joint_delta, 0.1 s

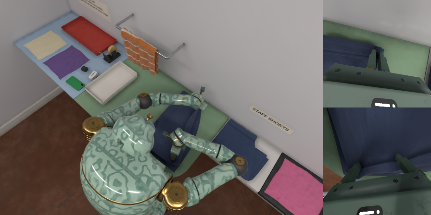R joints 102 32 -96 136 -130 104 -35, 352 -97 19, -1 0 -100, 96 28 -1, 100. L joints 91 -4 -76 57 72 -93 85, 698 -43 37, 51 -2 -86, -5 -100 -1, 8. Torso joints 193. Base. Camera 18 -254 1129, 40 32 -86, 62 -79 -1

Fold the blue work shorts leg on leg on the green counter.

R506535494507504494476500 L507480487481494476505492 B500500500
